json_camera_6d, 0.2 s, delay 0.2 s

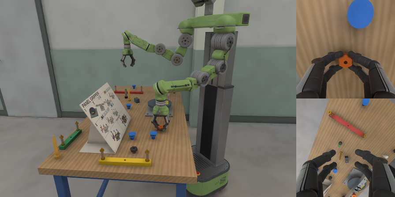R -180 -303 1686, 2 94 33, 91 -15 38, 48, tips 19 -32 147, 18 32 147, -18 32 147, -18 -32 147. L 77 178 1146, 1 94 33, -96 -7 25, 12, tips 19 13 146, 18 -14 145, -18 -15 146, -18 15 146. Base. Camera 572, -2 -94 -33
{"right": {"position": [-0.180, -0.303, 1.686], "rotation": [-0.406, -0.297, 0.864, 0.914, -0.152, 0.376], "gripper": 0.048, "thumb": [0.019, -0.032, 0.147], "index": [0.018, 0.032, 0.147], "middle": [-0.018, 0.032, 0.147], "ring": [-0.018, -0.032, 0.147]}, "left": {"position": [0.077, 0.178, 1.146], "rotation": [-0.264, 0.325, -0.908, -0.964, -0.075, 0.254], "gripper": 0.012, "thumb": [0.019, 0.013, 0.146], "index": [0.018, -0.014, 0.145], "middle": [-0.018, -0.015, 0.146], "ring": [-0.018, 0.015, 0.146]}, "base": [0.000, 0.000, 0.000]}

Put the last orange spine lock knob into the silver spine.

{"right": {"position": [-0.180, -0.303, 1.686], "rotation": [-0.406, -0.297, 0.865, 0.914, -0.152, 0.376], "gripper": 0.048, "thumb": [0.019, -0.032, 0.147], "index": [0.018, 0.032, 0.147], "middle": [-0.018, 0.032, 0.147], "ring": [-0.018, -0.032, 0.147]}, "left": {"position": [0.077, 0.154, 1.138], "rotation": [-0.242, 0.331, -0.912, -0.970, -0.059, 0.236], "gripper": 0.000, "thumb": [0.018, -0.002, 0.138], "index": [0.018, 0.008, 0.135], "middle": [-0.018, 0.008, 0.135], "ring": [-0.018, -0.008, 0.135]}, "base": [0.000, 0.000, 0.000]}
